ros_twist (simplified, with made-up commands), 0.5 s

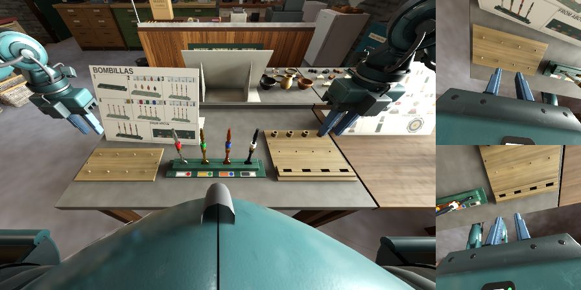R 368 -282 240, 0 0 -100, 1 -100 0, 26. L 421 378 190, 0 0 -100, 1 -100 0, 30. Base. Head 0 50. Camera 106 0 492, 64 0 -77, 0 -100 0

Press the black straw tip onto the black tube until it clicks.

finished: true
